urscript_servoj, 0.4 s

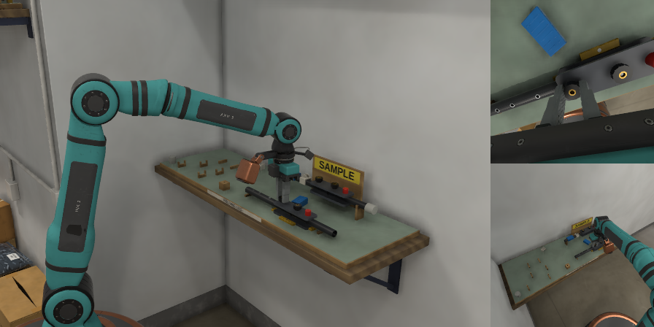R joints 42 8 100 0 72 169, 558 -442 72, 0 0 -100, -51 -86 0, 22. Camera -777 -1100 710, 81 48 -33, 51 -86 0
servoj([0.7263, 0.1361, 1.7449, 0.0001, 1.2546, 2.9498])
rq_move(203)

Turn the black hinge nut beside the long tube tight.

servoj([0.7263, 0.1372, 1.7429, -0.0004, 1.2576, 2.9369])
rq_move(178)
